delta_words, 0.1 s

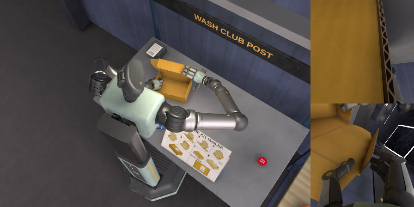R 29 1637 1041, -75 16 64, -45 -83 -32, 38, tips 0 -29 144, 23 33 147, 0 27 147, -23 28 146. L -184 1831 1082, 25 74 63, -93 0 37, 6, tips 0 17 147, 23 -8 144, 0 -7 141, -23 -6 140. Base. Camera 1864, -10 89 44, 99 11 0

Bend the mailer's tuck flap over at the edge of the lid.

R right 16 up 12 near 1 tipnear 14 ccw 2 tipleft 9 open 1t500499500i500495500m500501500r500500500 L down 6 away 2 tipaway 1 cw 1 tipright 1 open 1t500501500i500499500m500499500r500499500 B500500500
